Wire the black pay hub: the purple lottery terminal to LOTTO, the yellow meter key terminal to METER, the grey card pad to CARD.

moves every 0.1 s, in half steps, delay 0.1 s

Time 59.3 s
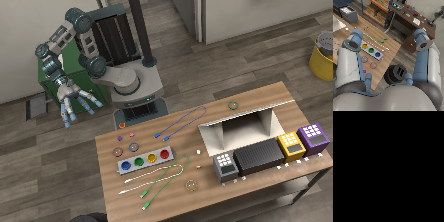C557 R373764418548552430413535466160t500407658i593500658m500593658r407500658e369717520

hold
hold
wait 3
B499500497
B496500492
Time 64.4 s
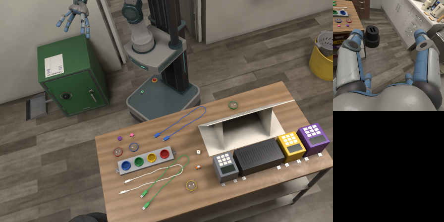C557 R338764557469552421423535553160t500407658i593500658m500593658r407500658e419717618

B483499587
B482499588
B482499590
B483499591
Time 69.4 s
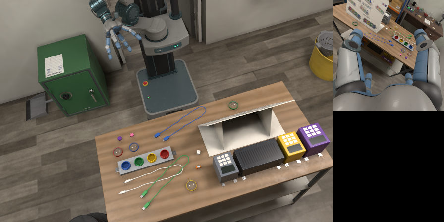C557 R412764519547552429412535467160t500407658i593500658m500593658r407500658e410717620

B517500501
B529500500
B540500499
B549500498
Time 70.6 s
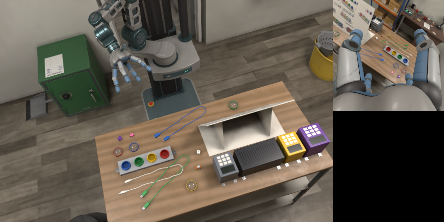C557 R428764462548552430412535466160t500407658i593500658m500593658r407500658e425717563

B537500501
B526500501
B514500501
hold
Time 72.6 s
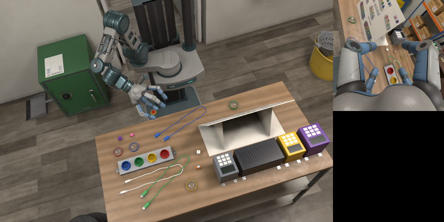C557 R457785436577554467452516414088t500448657i556500658m500556658r444500658e414719511

R536532484492464505500t500512500i488500500m500488500r512500500
R536530484490464503500t500505500i488500500m500488500r512500500
R536530484490464503500t500504500i495500500m500495500r505500500
R536532484490464503500i495500500m500495500r505500500
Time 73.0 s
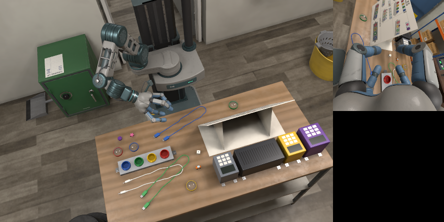C557 R465792433582555485476509403060t500462657i542500658m500541658r459500658e412723495

R536532484490464503500t500504499i495500499m500495499r505500499
R536532484491466501500t500510497i483500495m500483495r517500495
R538532485491464501500t500503499i495500498m500495498r505500498e512540430
R538534485489464500500t500497501i502500501m500503501r497500501
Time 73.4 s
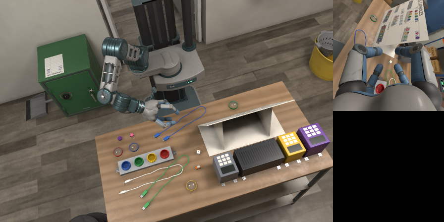C557 R473798430583556503502502400046t500468656i533500656m500533656r467500656e414729479

R539536487489464500500
R540536486490464498500
R540538486490464498500i502500501
R541540488490464498500
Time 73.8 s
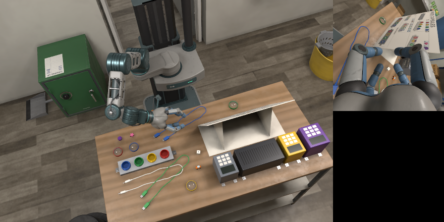C557 R481806427580556520529494404051t500465657i534500657m500535657r465500657e418738464

R542542491490466498500e543526433
R543546493490466498500e550520433
R543548495492464499500e553526435
R538546502493468497500e548528444
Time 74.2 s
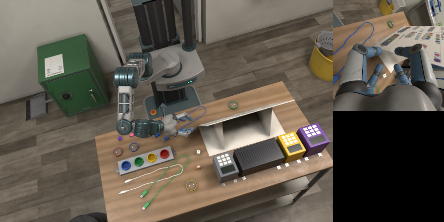C557 R489815426574557536552487415052t500465657i535500658m500535657r465500657e427745449

R533542504493474497500e542522458
R519526505496486499500
hold
R498500499
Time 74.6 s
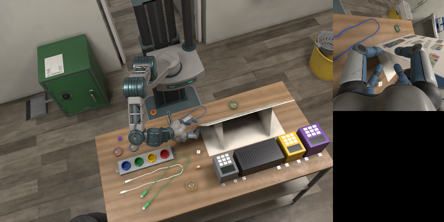C557 R496823427567557547567482428052t500465657i535500658m500535657r465500657e435750440

hold
hold
hold
R523502507e517488500
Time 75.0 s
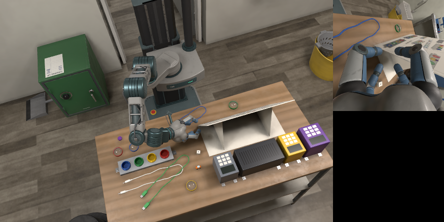C557 R496823426567558547566483427052t500465657i535500658m500535657r465500657e435750440

R546504514e532482500
R564506518
R562506518
R552506516
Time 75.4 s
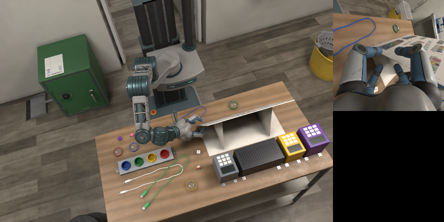C557 R504824429567558547567483427052t500465657i535500658m500536657r464500657e441747440

R541504512
R523502507
R508500501
hold
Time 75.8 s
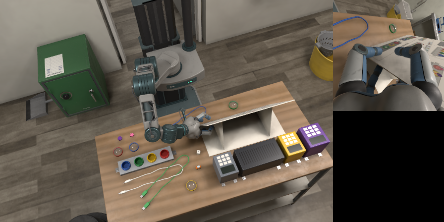C557 R512825431567558547566483427052t500465657i535500658m500536657r464500657e446746441

hold
Rt500504500i495500500m500496500r504500500
hold
Rt500504500i495500500m500496500r504500500
Rt500504500i495500500m500496500r504500500
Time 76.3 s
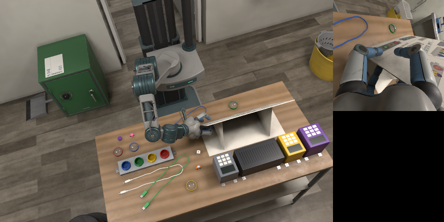C557 R512825431567558547566483427046t500468657i532500658m500533657r467500657e446746441

Rt500504500i495500500m500496500r504500500
Rt500504500i495500500m500496500r504500500
Rt500504500i495500500m500496500r504500500
Rt500504500i495500500m500496500r504500500
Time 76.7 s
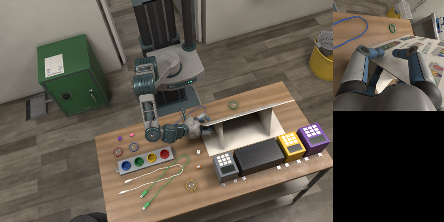C557 R512825431567558547566483427037t500472657i526500658m500528657r472500657e446746441

Rt500504500i495500500m500496500r504500500
Rt500504500i495500500m500496500r504500500
Rt500504500i495500500m500496500r504500500
Rt500504500i495500500m500496500r504500500
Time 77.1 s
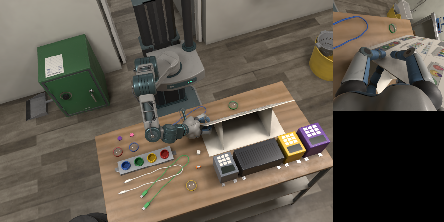C557 R512825431567558547566483427027t500478657i521500658m500524657r476500657e446746441

Rt500504500i495500500m500496500r504500500
Rt500504500i495500500m500496500r504500500
Rt500504500i495500500m500496500r504500500
Rt500505500i495500500m500496500r504500500
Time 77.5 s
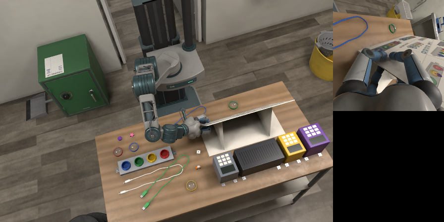C557 R512825431567558547566483427018t500483657i515500658m500519657r481500657e446746441

Rt500505500i494500499m500496500r504500500
Rt500505500i500500499m500495500r505500500
Rt500499500m500501500r505500500
Rt500506496i488500494m500491495r508500495
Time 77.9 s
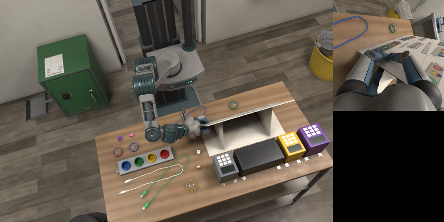C557 R512825431567558547566483427010t500487658i512500658m500516658r485500658e446746441

Rt500517489i471500482m500474483r524500484
Rt500526482i460500469m500462471r536500471
Rt500527481i459500466m500461469r538500469
hold
hold
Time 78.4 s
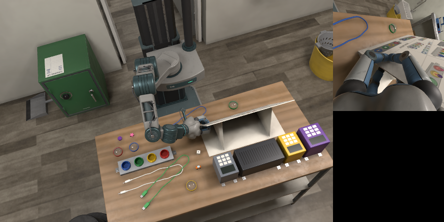C557 R512825431567557547566483427004t500490656i509500657m500513656r488500656e446746441

R500488500502498490500
R499476502504498480500
R497462503506500474500
R498450510508500475500e489498489
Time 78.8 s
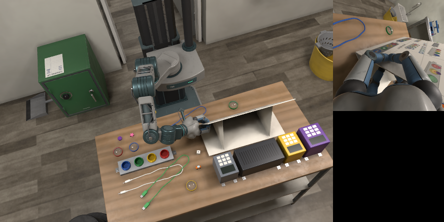C557 R512822432571551549565478427004t500490656i509500657m500513656r489500656e445748439

R514440518505500481500e510470497
R535438526503500488500m501462469r535500471e536444508
R550444537e547444518
R555458536
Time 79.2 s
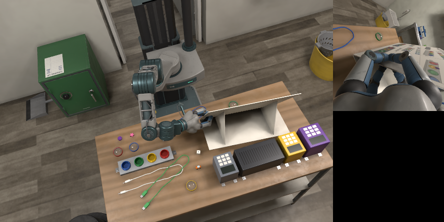C557 R517809436576542550563474426004t500490656i509500657m500513656r489500655e447742440

R535476525
hold
hold
R498498499500500494500i460499465m501462469r535499472
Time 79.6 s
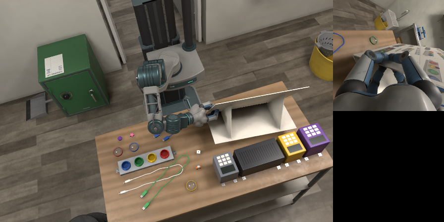C557 R523805440576542550563475426004t500490656i509500657m500513656r489500655e453736444

Rm501462469
R500500500500500494500m501462469
Rm502462469r534499472
Rm502462469r534499472
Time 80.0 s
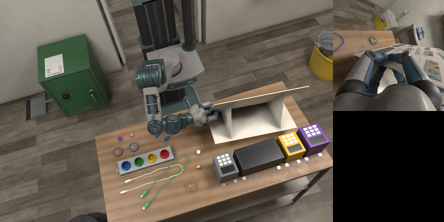C557 R523805440576541550562474426004t500490656i509500657m500513656r489500655e453736443

R511498511m502462469r534499472
R533500532i459499464m502462469r534499472
R557500552t501526482i459499464m502462469r534499472
R573500567t501525482i459499464m502462469r534499472
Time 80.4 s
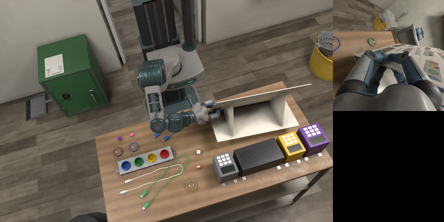C557 R528806444577540550562474426004t500490656i509500657m500513656r489500655e454735444

R580502574t501525482i459499464m502462469r534499473
R582502577t501525482i459499464m502462469r534499473
R582502577t501525482i459499464m502462469r534499473
R582500577t501525483i459499464m502462469r534499473
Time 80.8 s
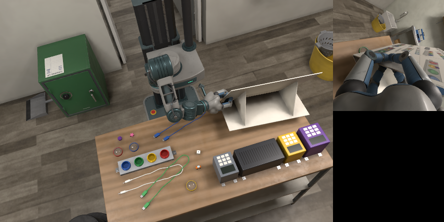C557 R544806459576541550562474426004t500490656i509500657m500513656r489500655e466730450

R582502577t501525483i459499464m502462469r534499473
R583502578501500496500t501525482i459499464m502462469r534499473
R583500578t501525482i459499464m503462469r534499473
R584500576t501525482i459499463m503462469r534499473
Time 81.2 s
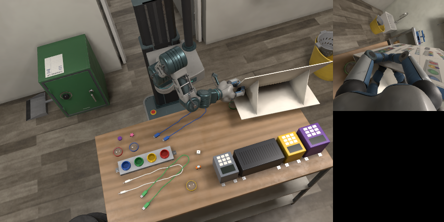C557 R562807476576540550562474426004t500490656i509500657m500513656r489500655e479728456

R582500577t501525483i459499464m503462469r534499474
R581500579t501525483i459499464m503462469r534499474
R580500581t501525483i459499464m503462469r533499474
R577500584t501525482i459499463m503462469r533499474
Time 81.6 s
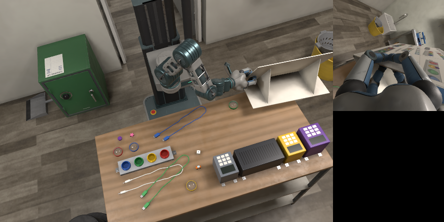C557 R579808492576540551563474426004t500490656i509500657m500513656r489500655e494726464

R571500588t501525482i459499463m503462469r533499474
R565500592t501525482i459499463m503462469r533499474
R558500598t501525483i459499463m503462469r533499474
R550498603t501525483i459499463m503462469r533499474
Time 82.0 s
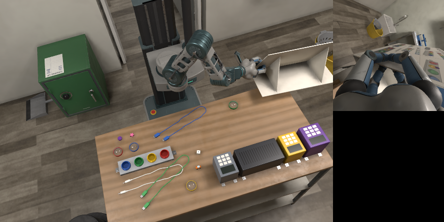C557 R593808511576540551563474426004t500490656i509500657m500513656r489500655e508726475

R543498605t501525482i459499463m503462469r533499474
R535498608t501525483i459499463m503462469r533499475e531496570
R525500611501500496500t501525483i459499463m503462469r533499475e520496570
R517496612t501525483i459499463m503462469r533498475e515494572
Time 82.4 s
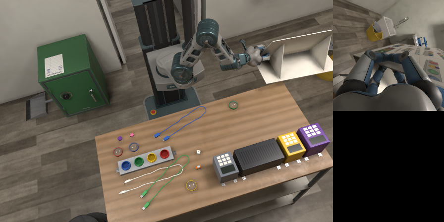C557 R602809533576540551563474426004t500490656i509500657m500513656r489500655e517724489

R512498612t501525483i458499463m503462469r533498475e511492575
R507498614t501525483i458499463m503462469r533498475e506494578
R502496615t501525482i458499462m503462469r533498475e503494581
R501496614t501525482i458499462m503462469r532498475e506498584
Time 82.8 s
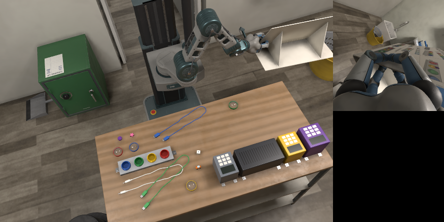C557 R603809556576540551563475426004t500490656i509500657m500513656r489500655e520723504

R501500614502502494500t501525483i458499462m503462469r532498475e507502586
R499504611t501525483i458499462m503462469r532498475e513506593
R500512610t501525483i458499462m503462469r532498476
R503528608t501525483i458499462m504462469r532498476
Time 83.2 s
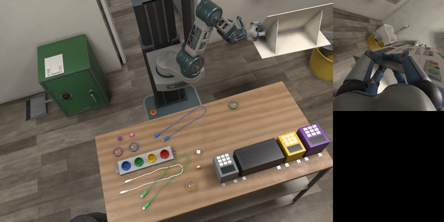C557 R603810580576539552563475426004t500490656i509500657m500513656r489500655e522724522

R504544600t501525483i458499462m504462469r532498476
R503562587t501525483i458498462m504462469r532498476
R504580568t501525483i458498462m504463469r532498476
R504596549t501525483i458498462m504463469r532498476
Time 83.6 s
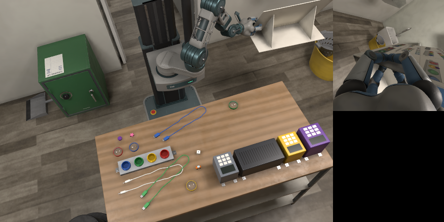C557 R603822600576539551562475426004t500490656i509500657m500513656r489500655e528730545

R505604530t501525483i458498462m504462469r532498476
R506610513t501525482i458498461m504463469r532498476
R504612500t501525482i458498461m504463469r531498476
R504612491501500496500t501525483i458498462m504463469r531498477
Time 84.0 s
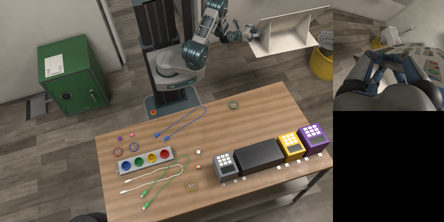C557 R604844606577539551562475426004t500490656i509500657m500513656r489500655e535749564

R505614487t501525483i458498461m504463469r531498477
R505614487t501525483i458498461m504463469r531498477
R505614487t502525483i458498461m504463469r531498477
R506612485t502525483i458498461m504463469r531498477
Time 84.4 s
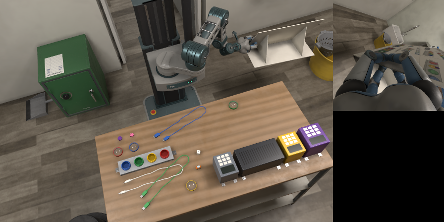C557 R604867605576538552563476426004t500490656i509500657m500513656r489500655e538773570

R507612483t502525483i458498461m504463469r531498477
R504610484t502525483i458498461m504463469r531498477
R503600486t502525483i458498461m504463469r531498477
R503582488t502525483i458498461m504463469r531498477
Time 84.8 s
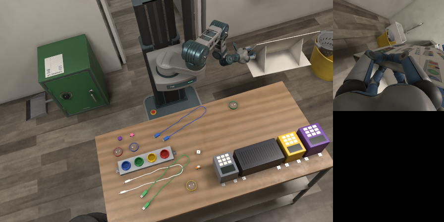C557 R605890603577538552562476426004t500490656i509500657m500513656r489500655e539796570

R504554489t502525483i458498461m504463469r531498478e510552497
R503524493t502525483i458498461m504463469r530498478e507524503
Rt502525483i458498461m504463469r530498478e501510503
Rt502525483i458498461m504463469r530498478
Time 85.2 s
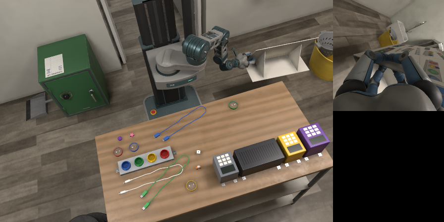C557 R605900602577538552562476426004t500490656i509500657m500513656r489500655e541807569

R501502496t502525483i458498460m504463469r530498478
Rt502525483i458498460m504463469r530498478
Rt502525483i458498460m505463469r530498478
R503502499t502525483i457498460m505463469r530498478
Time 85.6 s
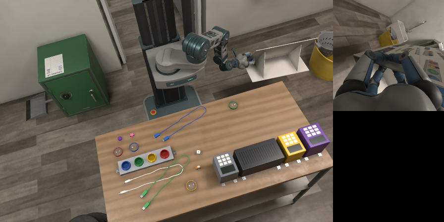C557 R605900602577538552562476426004t500490656i509500657m500513656r489500655e541807569

R503512499t502525483i457498460m505463469r530498478
R501524498t502525483i457498460m505463469r530498478
R501518498t502525483i457498460m505463469r530498478
Rt502525483i457498460m505463469r530498479e502510507
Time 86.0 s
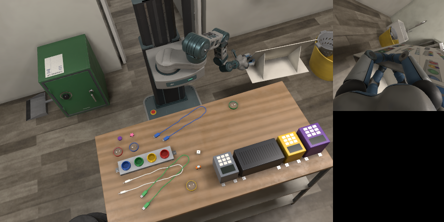C557 R605904602577538551562476426004t500490656i509500657m500513656r489500655e541810568

Rt502525483i457498460m505463469r529498479
Rt502525483i457498460m505463469r529498479
Rt502525483i457498460m505463469r529498479
Rt502525483i457498460m505463469r529497479
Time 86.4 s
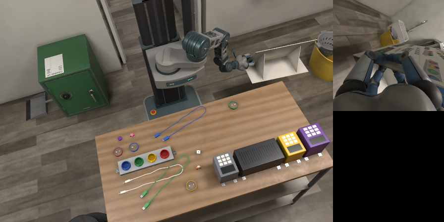C557 R605904602577538552562476426004t500490656i509500657m500513656r489500655e542811569

Rt502525483i457498459m505463469r529497479
Rt500524483
Ri458500459
hold
Rt500523483r528500479
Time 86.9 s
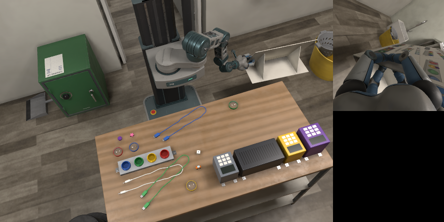C557 R605904602577538552562476426004t500490656i509500657m500513656r489500655e542810569

Ri459500459
Rr528500480
Ri458500460
hold
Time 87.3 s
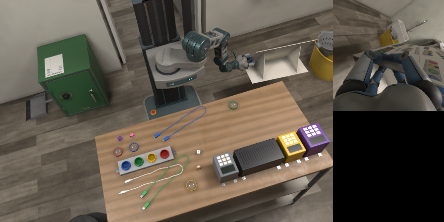C557 R605904602577538552562476426004t500489655i509500657m500512656r489500655e542810569

Rt500524484
Rr528500481
R500498500
R500502500t502525484i457498459m505463470r528497481
R500510500t502525484i457498459m505463470r528497481
R501520498t502525484i457498459m505463470r528497481
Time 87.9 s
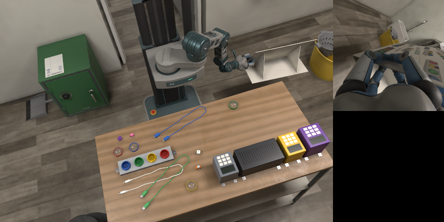C557 R605904602577538552562476426004t500490655i509500657m500513656r489500655e541811569

R501522498t502525484i457498459m506463470r528497481e504524501
Rt502525483i457498459m506463469r528497481e505514508
R500504500t502525483i457498459m506463469r528497481e500508504
R501500498t502525483i457498459m506463469r528497481e496508500
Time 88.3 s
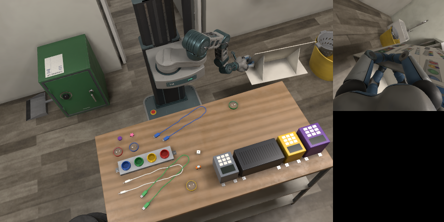C557 R605908602577538551562476426004t500490656i509500657m500513656r489500655e542814569

R503502499t502524484i457498459m506463470r528497482e496508500
R502502501t502524484i457498459m506463470r528497482e496510500
Rt502524484i457498459m506463470r528497482e496506500
Rt502525484i457498459m506463470r528497482e496506500
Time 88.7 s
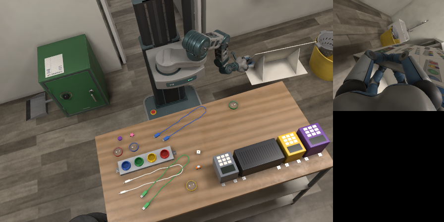C557 R605909602577538551562476426004t500490656i509500657m500513656r489500655e542815569

Rt502525483i457498458m506463469r527497481e496506500
Rt502525483i457498458m506463469r527497481e496506500
Rt502524484i457498459m506463470r527497482e497506501
Rt502524484i457498459m506463470r527497482e497506501
Re496506500
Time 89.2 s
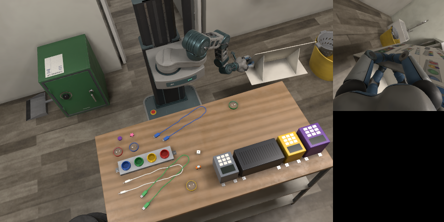C557 R605909602577538552562476426004t500490656i509500657m500513656r489500655e542814569

Re496506500
Rt500523484i458500459r526500482e496506500
Rm500464470e496506500
Re496506500
Re496506500
